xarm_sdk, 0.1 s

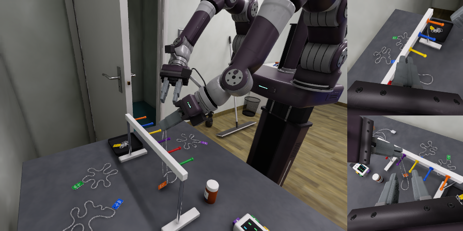R 563 79 1082, 43 62 -65, 82 -57 -1, 30. L 606 174 1042, 64 -40 -66, -73 -58 -37, 3. Base. Camera 752 590 1292, -34 -83 -44, -93 35 6
right.set_servo_cartesian([562.7, 79.3, 1082.0, -179.5, -49.2, 55.0])
right.set_gripper_position(270)
left.set_servo_cartesian([605.8, 174.0, 1042.1, -150.9, -41.4, -71.9])
left.set_gripper_position(23)
base.move(0.0, 0.0, 0.0)

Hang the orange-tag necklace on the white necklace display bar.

right.set_servo_cartesian([568.2, 93.1, 1076.9, -179.5, -49.6, 56.0])
right.set_gripper_position(243)
left.set_servo_cartesian([605.0, 183.5, 1067.0, -156.3, -44.6, -62.2])
left.set_gripper_position(53)
base.move(0.1, 0.0, 0.0)
